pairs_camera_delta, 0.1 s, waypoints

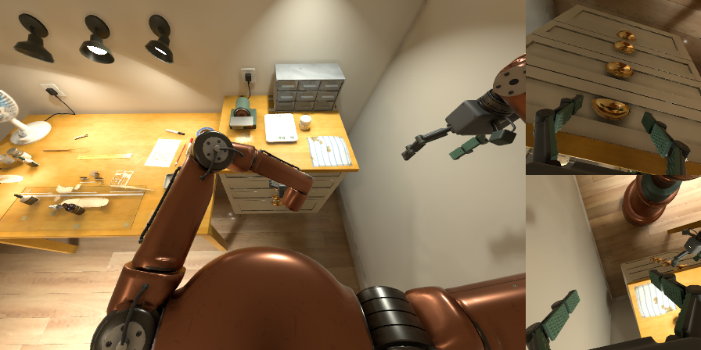R 512 -55 542, 0 53 85, -100 1 -1, 138. L 112 30 907, -1 -22 97, -100 2 -1, 121. Camera 839, 0 -53 -85

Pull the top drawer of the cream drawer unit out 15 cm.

R: position x=+0 y=-1 z=+0 | L: position x=-1 y=-15 z=+32 rotation rx=-0.3 ry=+0.4 rz=+0.1
